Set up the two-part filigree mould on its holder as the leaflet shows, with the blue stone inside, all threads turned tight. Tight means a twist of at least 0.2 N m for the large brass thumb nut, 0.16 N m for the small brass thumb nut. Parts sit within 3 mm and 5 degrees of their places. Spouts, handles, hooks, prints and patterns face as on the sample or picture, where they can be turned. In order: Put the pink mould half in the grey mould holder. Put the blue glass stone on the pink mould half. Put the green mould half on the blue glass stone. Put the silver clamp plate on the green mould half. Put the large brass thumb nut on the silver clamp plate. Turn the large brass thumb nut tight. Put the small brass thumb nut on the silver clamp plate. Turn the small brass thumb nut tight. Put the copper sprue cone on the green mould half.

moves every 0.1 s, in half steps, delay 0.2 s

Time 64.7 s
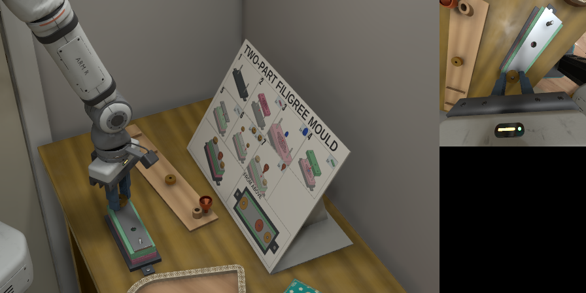C540 R449757516500600500445500416028e415615495

R500500500500616498500
R500500500500616498500
R500500500500616498500
R500500500500616498500
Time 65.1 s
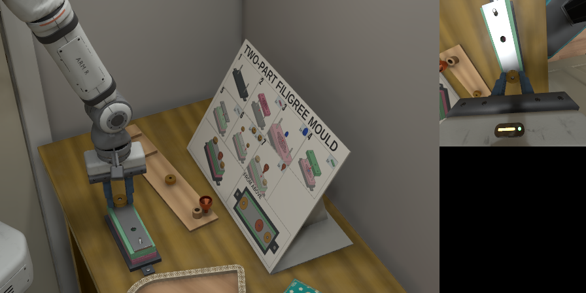C540 R449757516500600500402500481028e415615495

R500502500500616498500
R500502500500616498500
R500502500500616498500
R500502500500616498500
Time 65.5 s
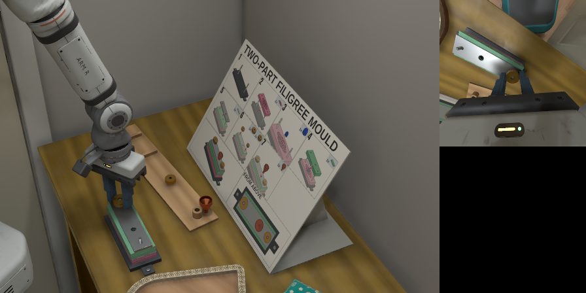C540 R449757516499600500418500557028e415615495

R500502500500616498500
R500502500500616498500
R500502500500616498500
R500502500500616500500
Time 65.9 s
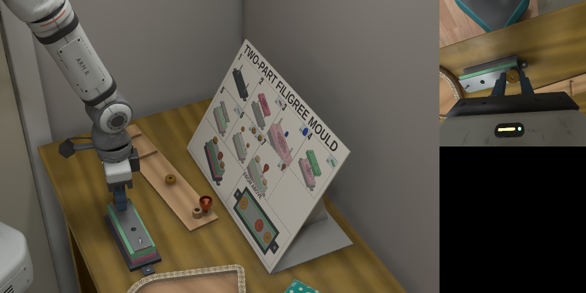C540 R449757516500600500484500599028e415615495

R500502500500616500500
R498502500500616500500
R498502500500616500500
R498502500500616500500
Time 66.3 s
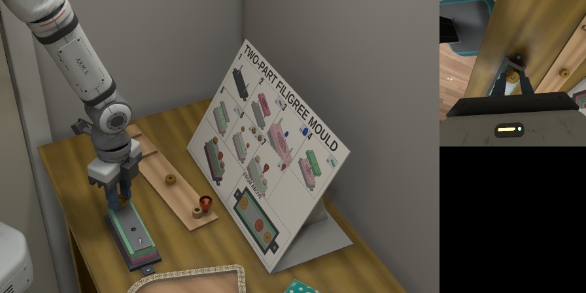C540 R449757516500600500560500580028e415615495

R498502500500616500500
R498502500500616500500
R498502500500616500500
R500502500500616500500
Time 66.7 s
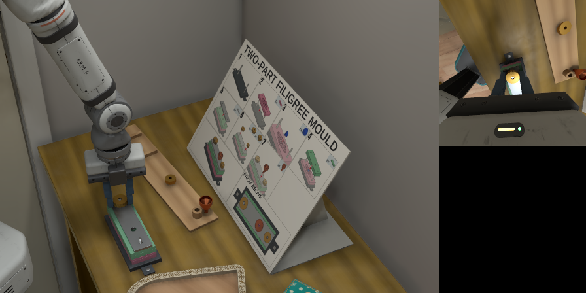C540 R449757516500600500599500513028e415615495

R500502500500616500500
R500502500500610500500
R500502500500572500500
R500502500500530500510
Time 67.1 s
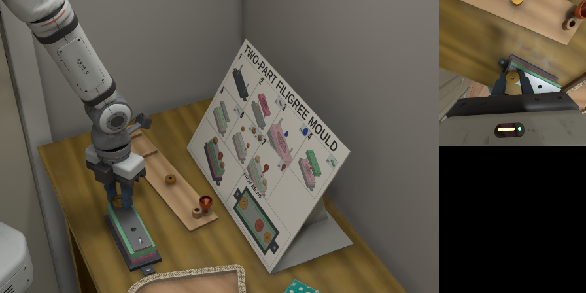C540 R449757516500600500578500438028e415615495

R500502500500506500508
hold
hold
hold
